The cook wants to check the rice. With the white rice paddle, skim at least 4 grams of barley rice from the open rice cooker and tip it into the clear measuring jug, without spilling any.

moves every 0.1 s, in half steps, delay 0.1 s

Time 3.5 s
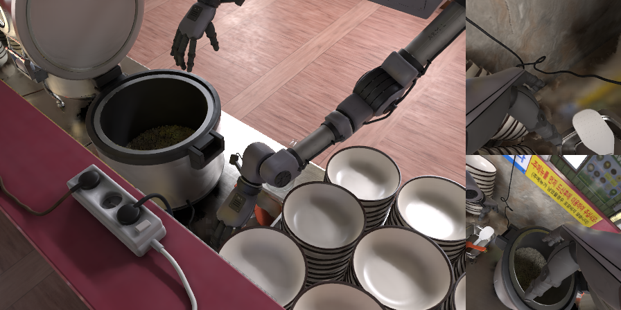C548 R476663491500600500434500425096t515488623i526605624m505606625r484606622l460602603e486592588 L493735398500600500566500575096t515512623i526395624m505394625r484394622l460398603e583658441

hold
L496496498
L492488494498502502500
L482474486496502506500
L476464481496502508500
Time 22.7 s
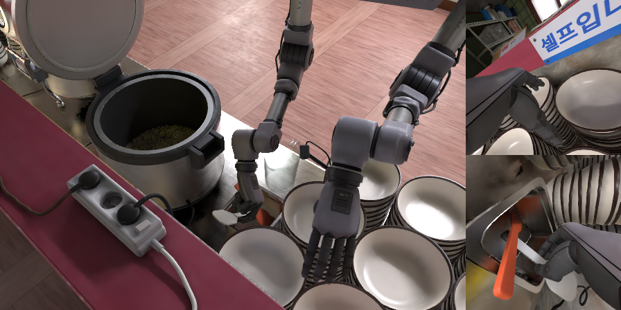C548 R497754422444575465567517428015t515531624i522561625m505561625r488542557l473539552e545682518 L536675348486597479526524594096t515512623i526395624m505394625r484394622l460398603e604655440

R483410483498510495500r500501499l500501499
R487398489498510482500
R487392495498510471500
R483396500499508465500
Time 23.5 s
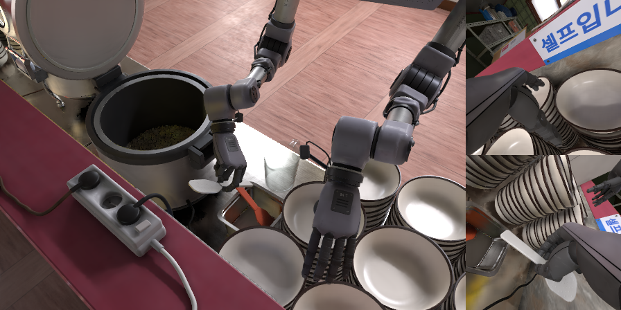C548 R489712420468589468560493420015t515531624i522561625m505561625r488543555l472540551e529681523 L536675348485597479526524594096t515512623i526395624m505394625r484394622l460398603e604655440

R455422528498506461500
R450430534500506461500
R448440540501508464500
R444452545503510465500
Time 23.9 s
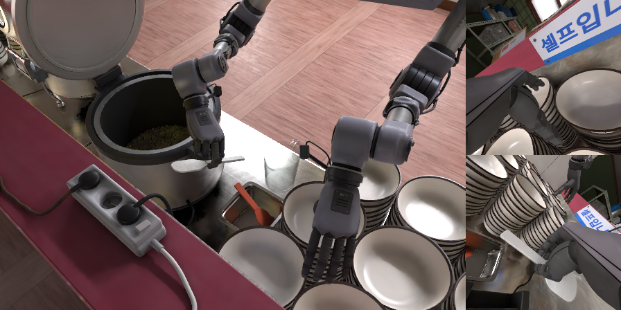C548 R482698426489594469553479418015t515531624i522561625m505561625r488543555l472540551e501669534 L536675348485597479526524594096t515512623i526395624m505394625r484394622l460398603e604655440

R441462552507512464500
R441472552509514467500
R440478556508516469500
R444486555509518471500
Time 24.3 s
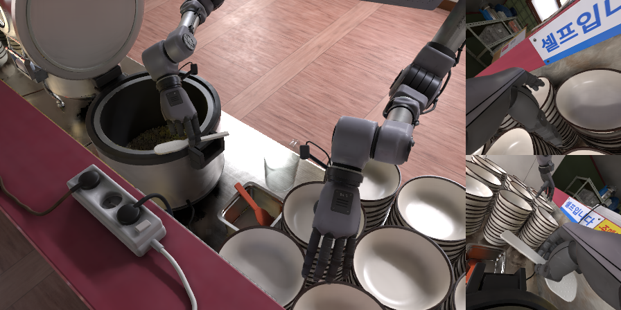C548 R469689438514595474536470412015t515531624i522561625m505561625r488543555l472540551e479645547 L536675348485597479526524594096t515512623i526395624m505394625r484394622l460398603e604655440

R445492558511520472500
R448496557510520474500
R447498559512522475500
R451502560513522477500
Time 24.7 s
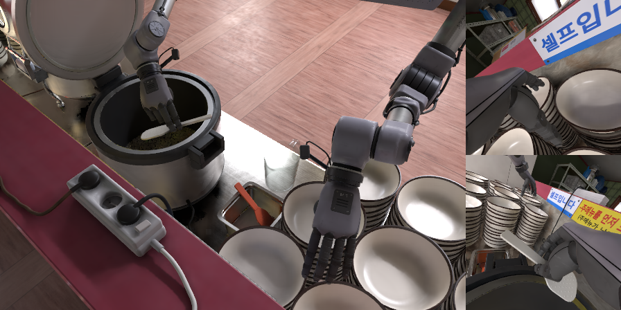C548 R457687451529593477516472405015t515531624i522561625m505561625r488543555l472540551e469622552 L536675348485597479526524594096t515512623i526395624m505394625r484394622l460398603e604655440

R453504559512524479500
R463502546510520485500
R476500529506512490500
R490500513503506493500
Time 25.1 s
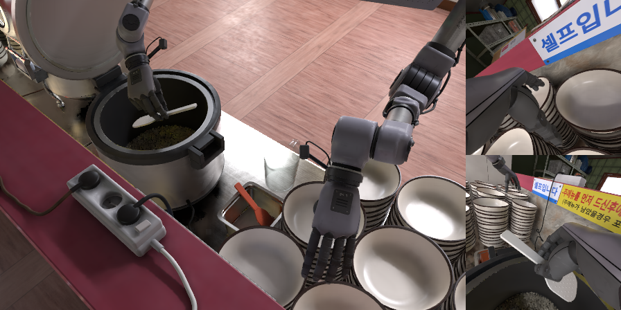C548 R448688462538590479497479402015t515531624i522561625m505561625r488543555l472540551e465606551 L536675348485597479526524594096t515512623i526395624m505394625r484394622l460398603e604655440

hold
hold
R501500498
hold
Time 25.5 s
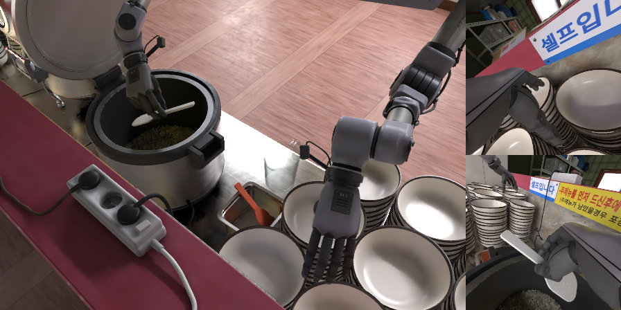C548 R448688463540589479495480402015t515531624i522561625m505561625r488543555l472540551e465604551 L536675348486597479526524594096t515512623i526395624m505394625r484394622l460398603e604655440

hold
R496512505501504498500
R491528512501510492500
R488548519501518486500
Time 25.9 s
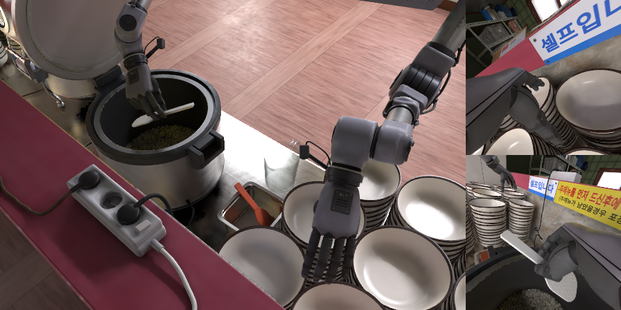C548 R447689464540589479494480402015t515531624i522561625m505561625r488543555l472540551e465606552 L536675348485597479526524594096t515512623i526395624m505394625r484394622l460398603e604655440

R485566522501524481500
R483582521502528479500
R484586519504528478500
R485592516506528479500
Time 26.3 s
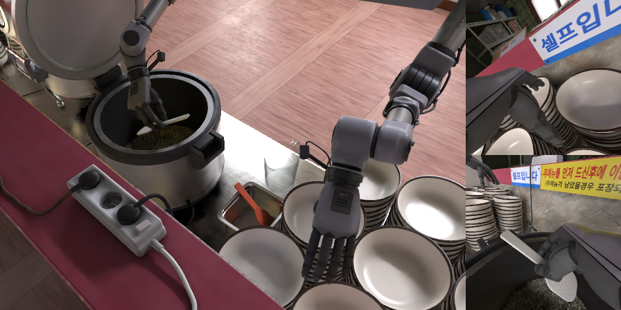C548 R444704468549582472472484405015t515531624i522561625m505561625r488543555l472540551e471625555 L536675348486597479526524594096t515512623i526395624m505394625r484394622l460398603e604655440

R487600510507528481500
R495604502510528485500
R498606499512526485500
R499594497512520492500
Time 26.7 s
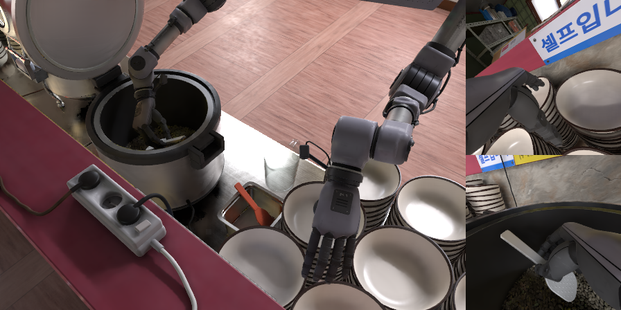C548 R442724470554577466454494412015t515531624i522561625m505561625r488543555l472540551e481646549 L536675348486597479526524594096t515512623i526395624m505394625r484394622l460398603e603655440

R497582497511516498500
R493566502510510506500
R491552507509504510500
R483538515515500517500
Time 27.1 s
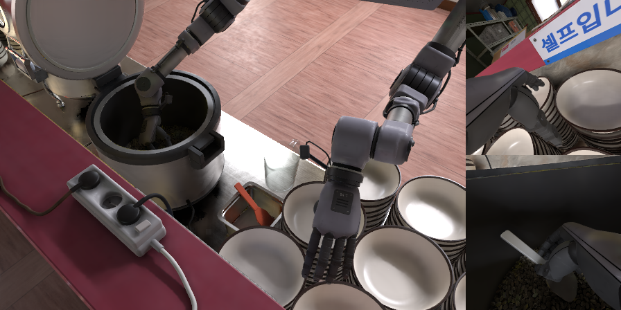C548 R442742469553578466443502418015t515531624i522561625m505561625r488543555l472540551e486657537 L536675348486597479526524594096t515512623i526395624m505394625r484394622l460398603e604655440

R477526521521498523500
R475524527522498526500
R473524526522498526500
R471522525521500523500
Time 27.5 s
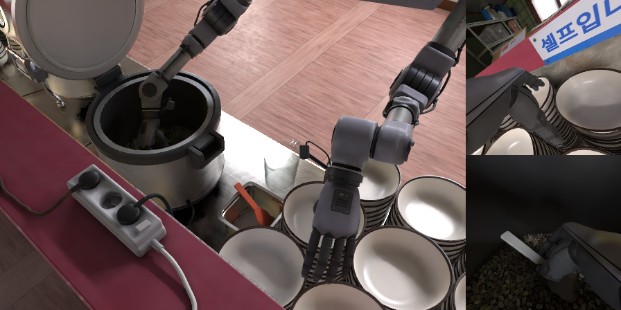C548 R436750475538590479443505418015t515531624i522561625m505561625r488543555l472540551e488658536 L536675348486597479526524594096t515512623i526395624m505394625r484394622l460398603e604655440

R468518526518502520500
R469514524515504517500
R467510524512504513500
R465508525511506511500
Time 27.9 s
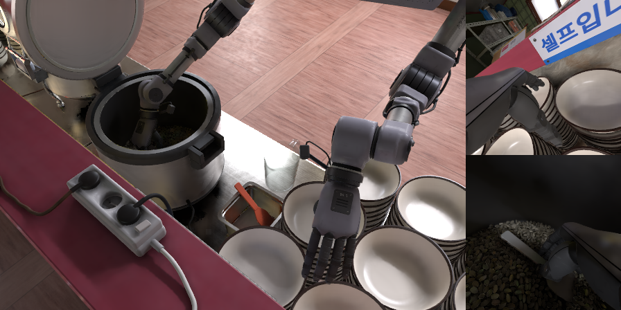C548 R430754480526596490441507419015t515531624i522561625m505561625r488543555l472540551e490660536 L536675348486597479526524594096t515512623i526395624m505394625r484394622l460398603e604655440

R462508526513508511500
R479508520516502515500
R495508513516494519500
R501502509513494516500
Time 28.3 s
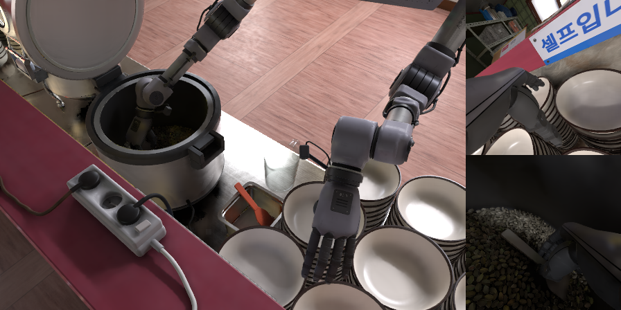C548 R423756486515599500438510422015t515531624i522561625m505561625r488543555l472540551e490661534 L536675348485597479526524594096t515512623i526395624m505394625r484394622l460398603e604655440

R497492507509496510500
R498484506509498510500
R498482506509498510500
R501480503511498511500
